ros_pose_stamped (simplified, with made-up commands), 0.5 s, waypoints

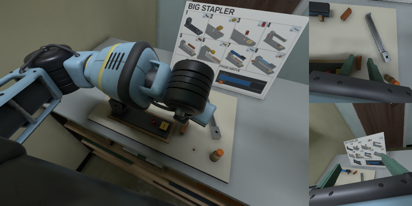R 491 -280 1194, 86 36 -38, 28 -93 -25, 110. L 461 -19 888, 42 -14 -90, -35 -94 -1, 38. Base. Head 16 51. Camera 210 21 1232, 60 17 -78, 27 -96 0
right_pose: {position: {x: 0.4909, y: -0.2802, z: 1.1936}, orientation: {x: -0.828, y: -0.049, z: -0.527, w: 0.184}}
right_gripper: {position: 0.1100}
left_pose: {position: {x: 0.4608, y: -0.0188, z: 0.8876}, orientation: {x: 0.959, y: -0.173, z: 0.223, w: 0.034}}
left_gripper: {position: 0.0379}
base: {forward: 0.0000, left: 0.0000, turn_left: 0.000}
head: {pan: 0.275, tilt: 0.896}

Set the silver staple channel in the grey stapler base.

right_pose: {position: {x: 0.4909, y: -0.2805, z: 1.1934}, orientation: {x: -0.828, y: -0.049, z: -0.527, w: 0.185}}
left_pose: {position: {x: 0.4905, y: -0.1052, z: 0.8745}, orientation: {x: 0.967, y: 0.109, z: 0.228, w: -0.029}}
left_gripper: {position: 0.0439}
